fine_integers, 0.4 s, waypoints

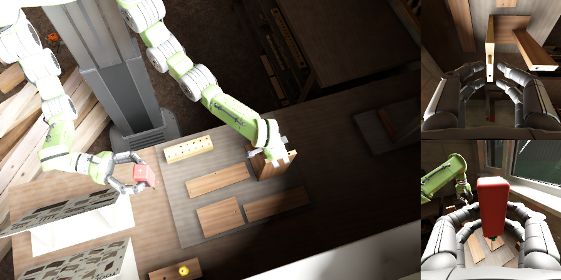R 584 65 1299, 45 88 -17, 89 -46 0, 35, tips 18 -23 145, 18 28 146, -18 28 146, -18 -23 145. L 589 512 1125, 0 34 -94, -100 1 0, 22, tips 19 19 147, 18 -19 147, -18 -19 147, -18 19 146. Base. Camera 901 188 2208, -37 10 -92, 30 95 -2
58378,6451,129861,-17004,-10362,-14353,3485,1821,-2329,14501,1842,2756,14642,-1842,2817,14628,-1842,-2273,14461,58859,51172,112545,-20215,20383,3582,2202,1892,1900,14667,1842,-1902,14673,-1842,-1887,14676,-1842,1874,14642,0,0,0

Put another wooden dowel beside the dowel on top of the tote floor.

58355,6440,129926,-16990,-10353,-14364,2026,1851,1456,12360,1942,-2635,11242,-1742,-2597,11325,-1742,2613,11166,57928,48472,115085,-20637,19916,3709,2203,1897,1837,14693,1842,-1890,14678,-1842,-1880,14693,-1842,1887,14637,3,-3,-3
